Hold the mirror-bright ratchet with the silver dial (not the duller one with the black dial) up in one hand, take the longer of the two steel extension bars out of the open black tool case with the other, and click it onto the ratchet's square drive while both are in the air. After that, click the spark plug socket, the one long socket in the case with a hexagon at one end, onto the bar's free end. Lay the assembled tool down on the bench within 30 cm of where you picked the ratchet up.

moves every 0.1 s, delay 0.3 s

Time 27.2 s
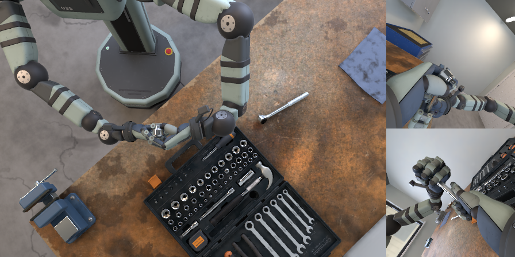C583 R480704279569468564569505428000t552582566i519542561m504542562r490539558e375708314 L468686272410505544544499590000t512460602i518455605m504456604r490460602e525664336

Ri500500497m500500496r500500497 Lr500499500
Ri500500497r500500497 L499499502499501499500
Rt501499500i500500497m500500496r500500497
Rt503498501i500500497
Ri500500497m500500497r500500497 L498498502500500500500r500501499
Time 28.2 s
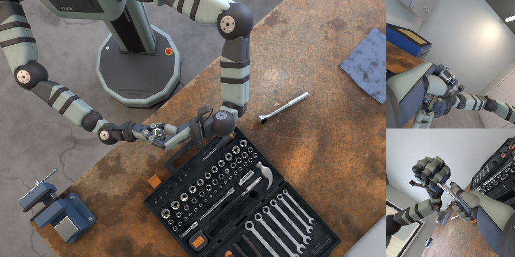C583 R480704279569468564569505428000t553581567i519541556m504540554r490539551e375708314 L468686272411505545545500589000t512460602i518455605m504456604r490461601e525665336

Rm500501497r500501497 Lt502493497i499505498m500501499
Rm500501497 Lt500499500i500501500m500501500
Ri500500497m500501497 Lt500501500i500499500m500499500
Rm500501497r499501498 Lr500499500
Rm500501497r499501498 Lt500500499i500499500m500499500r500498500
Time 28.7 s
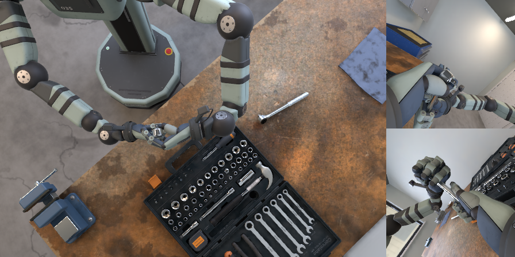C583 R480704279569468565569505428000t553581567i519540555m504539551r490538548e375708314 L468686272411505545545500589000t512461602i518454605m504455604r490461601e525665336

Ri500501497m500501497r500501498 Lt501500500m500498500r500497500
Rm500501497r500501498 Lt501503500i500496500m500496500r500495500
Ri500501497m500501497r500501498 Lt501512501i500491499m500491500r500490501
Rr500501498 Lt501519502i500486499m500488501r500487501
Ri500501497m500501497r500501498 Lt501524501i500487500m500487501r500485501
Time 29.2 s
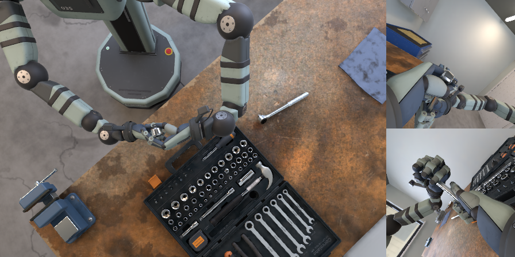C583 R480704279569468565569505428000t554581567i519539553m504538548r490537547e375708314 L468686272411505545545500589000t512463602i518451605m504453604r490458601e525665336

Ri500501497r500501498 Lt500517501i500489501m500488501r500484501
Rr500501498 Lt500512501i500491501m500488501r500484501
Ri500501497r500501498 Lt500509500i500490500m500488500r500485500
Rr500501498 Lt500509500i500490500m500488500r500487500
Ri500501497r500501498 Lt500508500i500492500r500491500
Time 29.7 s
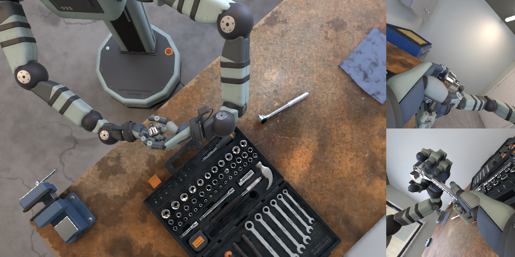C583 R479704279569468564569505428000t554580567i519538551m504537545r490537545e375708314 L468686272411505545545500589042t513489604i518434606m504434605r490436602e525665335

Rr500501498
Ri500501497r500501498
Rr500501498
Rr500501498
hold
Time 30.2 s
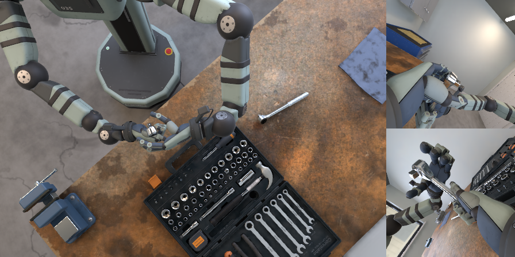C583 R479704279569468564569505428000t554580567i519537549m504537544r490536544e375708314 L468686272411505545545500589064t513499604i518423606m504423605r490422603e525665335

Rr500501498
hold
Rr500501498
L502499501
Rr500501498 L508498498
L517497495e504521498
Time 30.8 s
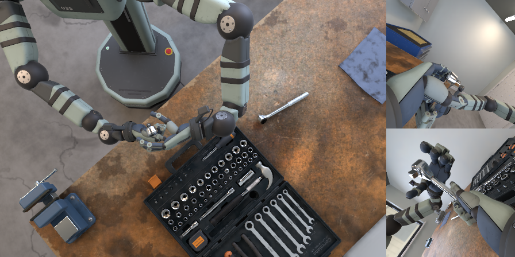C583 R479704279569468564569505428000t554580566i519536549m504536544r490536542e375708314 L468686272411505545545500589064t513499604i518423606m504423605r490422603e525665335

L526495491500499500500e504530497
R496498502r500501498 L534497488500496497500t500502500i500497500m500497500r500497500
R489498501 L535502488500492491500t500506500i500493500m500493500r500494500
R479498500 L529506490499489486500t500509500i500492500m500491500r500491500
R468498500 L522508492498488483500t500509499i500492499m500491500r500491500
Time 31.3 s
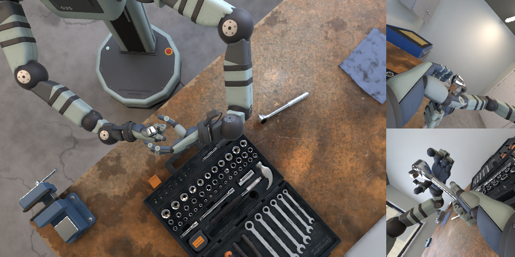C583 R479704279569468564569505428000t554580566i519536548m504536544r490535542e374708314 L477685268411506544544499590064t513500604i518423606m504422605r490422603e526674335

R460497499 L519509493498488482500e497469507
R454498498r500502498e460501499 L519511493499487481500e494464506
R451498498e458502502 L521513493499485480500e489462503
R449498497 L522513492498485480500e484465500
R448497497 L522513490498485480500
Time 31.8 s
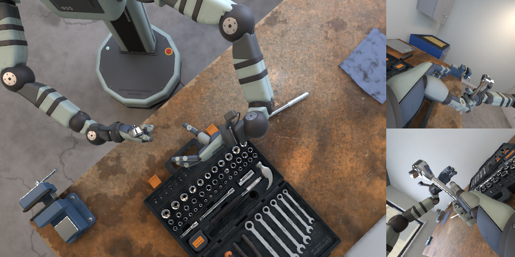C583 R465704278570468564569505428000t554581566i519536548m504536544r490535541e357708312 L492691261409531526524492597081t512510603i518412605m504411606r490410603e525661338

R449498498 L520513485498485480500
R450498498 L518512479498485480500
R449498497 L515512473498484481500
R450498497 L513513468497484481500
R452498497 L511513464497484481500
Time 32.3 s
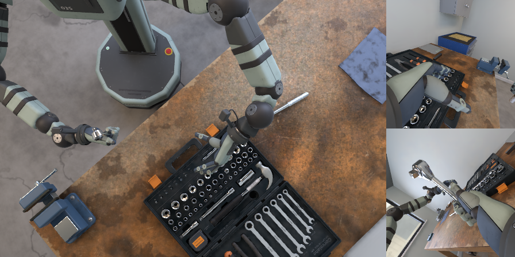C583 R439703276570468564569505428000t554581566i519536548m504536544r490535541e336707316 L505699253422563500494492599081t512511603i518412605m504411605r490410603e515645336

R458498498 L509513461497484482500
R469498499 L509513460497483482500
R480498500 L509513459497483482500
R491498501 L509513459496484482500
R497499501 L508515460496484482500
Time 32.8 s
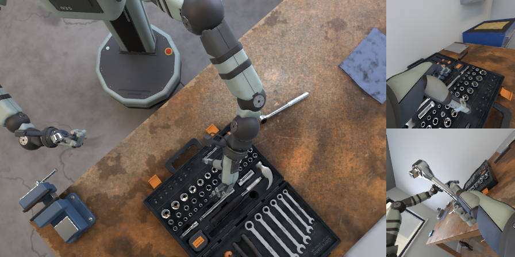C583 R415703274570468564569505428000t554581566i519536548m504536544r490535541e322706322 L513707234450584478465504594081t512511603i518412605m504411605r490410603e499642325

L508519462497484483500
L507523466497486486500
L506528474498490490500
R500498502499500501500 L505531484498494494500
L503527493
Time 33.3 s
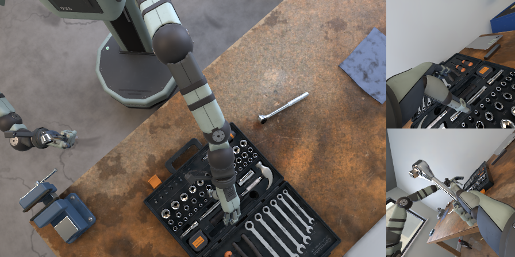C583 R411703274569468564569505428000t554581566i519536548m504536544r490535541e321705322 L520715212488593464445524580081t512511603i518412605m504411605r490410603e485656310

L501518498499498500500
R500499502 L500508501
hold
hold
hold
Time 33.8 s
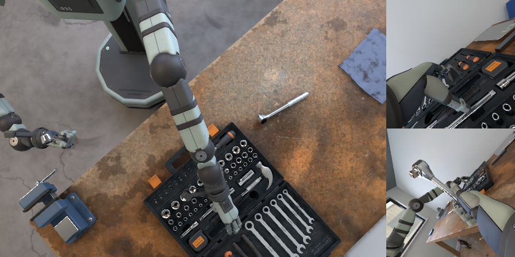C583 R411703274570469564569505428000t554581566i519536548m504536544r490535541e321705322 L522728204498592462441529575081t512511603i518412605m504411605r490410603e484669306

hold
L500499503
R500499502
hold
R500499501
R500499501 L500499502
hold
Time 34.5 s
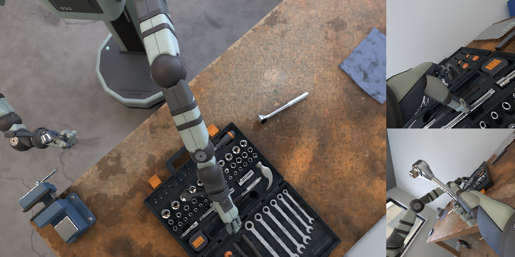C583 R412703274570468564569505428000t554581566i519536548m504536544r490535541e321705322 L522729204498592462441530575081t512511603i518412605m504411605r490410603e484669306

hold
L498501502
L497505502500501499500
L496507502
L497508502500501500500
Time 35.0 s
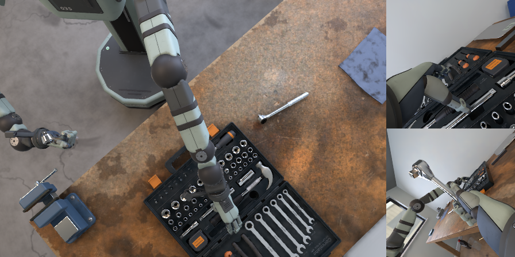C583 R412703274570468564569505428000t554581566i519536548m504536544r490535541e321705322 L522729204498592462441530575081t512511603i518412605m504411605r490410603e485670306

L498507502
L498505502
L498502502
hold
hold
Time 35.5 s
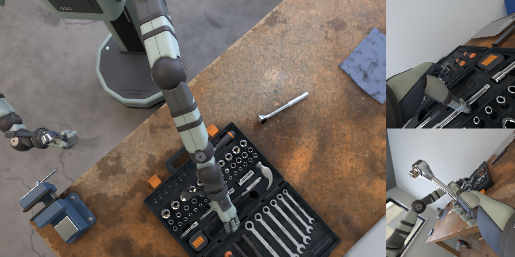C583 R412703274570468564569505428000t554581566i519536548m504536544r490535541e321705322 L521733204498593462442529576081t512511603i518412605m504411605r490410603e484672305

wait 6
L499501502
L499504502
L500505502
L500508503
L500510502
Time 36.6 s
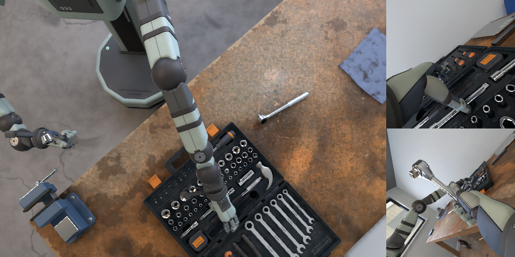C583 R412703274570468564569505428000t554581566i519536548m504536544r490535541e321705322 L521734204498592462442530576081t512511603i518412605m504411605r490410603e484673305

L500512501
L502512500
L503512499
Lt499498501
Lt498496502
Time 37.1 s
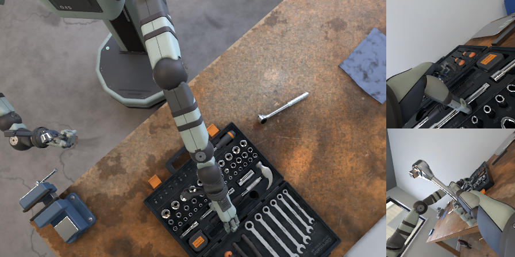C583 R411703274570468565569505428000t554581566i519536548m504536544r490535541e322705322 L521734204497593462442529576081t514512603i518412605m504411605r490410603e486676305

Lt498494502
hold
Lt497493503
Lt497492503
hold
L500508502t497491503
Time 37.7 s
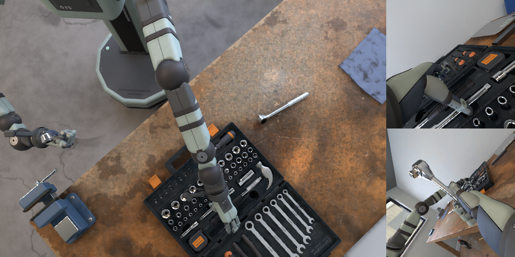C583 R411703274570468564569505428000t554581566i519536548m504536544r490535541e322705322 L522734203497593463442528576081t514514602i518412605m504411605r490410603e486678305

L500506502t497491503
L500502501t497491503
L500499502
L501500501t497492502
L501500501t500499501
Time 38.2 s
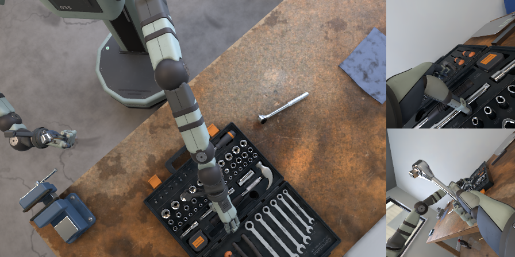C583 R411703274570468564569505428000t554581566i519536548m504536544r490535541e322705322 L521734204497593463442528576081t513511603i518412605m504411605r490410603e486676305

L501502502
L501504502t500498501
L501505501t500498501
L501505501t500498501
hold
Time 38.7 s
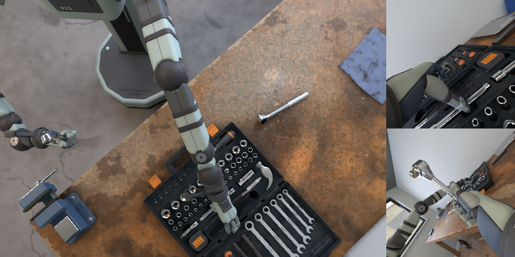C583 R411703274570468564569505428000t554581566i519536548m504536544r490535541e321705322 L522735203497593462442529576081t512510604i518412605m504411605r490410603e486677305

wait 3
Lt499495502
hold
Lt499494502
hold
Lt498494502
L501501502
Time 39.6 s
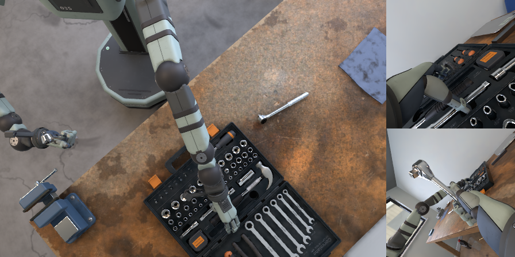C583 R411703274570468564569505428000t554581566i519536548m504536544r490535541e321705322 L522737203497593462442529576081t513512603i518412605m504411605r490410603e486678305

L502502501t498493502
L502502501
L501502501499500499500
L501501502t498491502
hold
hold
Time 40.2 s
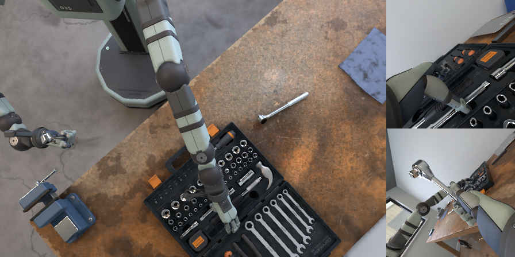C583 R411703274570468564569505428000t554581566i519536548m504536544r490535541e321705322 L522737203498593462442530576081t513513602i518412605m504411605r490410603e486680305

L501502502499499499500t498490503
L501502502498499499500
hold
hold
L502502501499500499500
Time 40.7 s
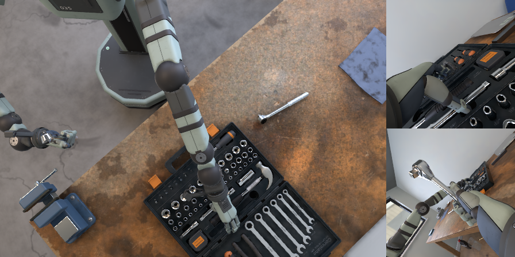C583 R411703274570468564569505428000t554581566i519536548m504536544r490535541e321705322 L522737203498592461442530576081t513512603i518412605m504411605r490410603e486679305

Lt498490503
hold
L501502501499500499500
L501502501498500499500t498489503
hold
L502502501499499499500t498488503
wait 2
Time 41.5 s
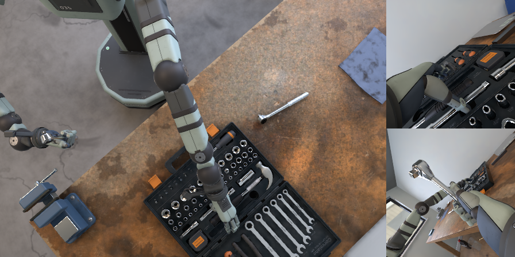C583 R411703274570468564569505428000t554581566i519536548m504536544r490535541e321705322 L522736203499592460442532575081t513512603i518412605m504411605r490410603e485678305

L502502501498500499500
Lt499487503
hold
L501502501
L501502501498500498500
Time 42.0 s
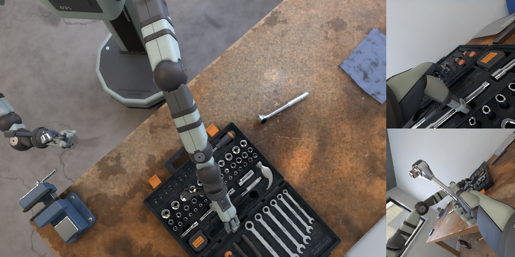C583 R411703274570468564569505428000t554581566i519536548m504536544r490535541e321705322 L522736203499591459442533575081t513512603i518412605m504411605r490410603e485677305

hold
Lt499487503
L502503501499499499500
hold
hold
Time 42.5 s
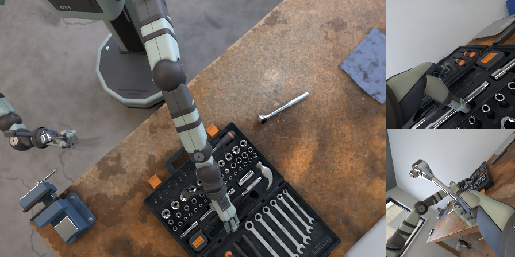C583 R411703274570468564569505428000t554581566i519536548m504536544r490535541e321705322 L522736203500591458443534574081t513511603i518412605m504411605r490410603e485677305

L502503500498500499500
Lt499487503
L502503501
L502503501498499498500
hold
